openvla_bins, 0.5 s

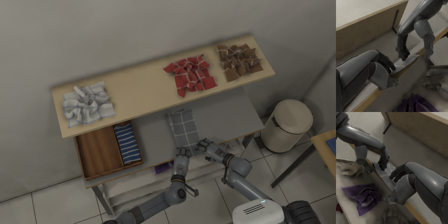R 168 197 1605, -40 12 91, -62 -76 -18, 51, tips 17 13 123, 27 80 125, 6 82 125, -16 81 121. L 79 209 1597, 7 -28 96, -12 95 28, 26, tips 17 -26 123, 25 -68 125, 6 -68 124, -14 -68 121. Base. Camera 1501, 3 -48 -88

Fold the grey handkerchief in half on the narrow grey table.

123 125 130 147 109 139 97 128 132 128 128 123 128 128 121 128 128 124 128 128 128 128 128 128 128 68 128 128 128 128 128 128 128 128 128 128 128 128 128 128 128
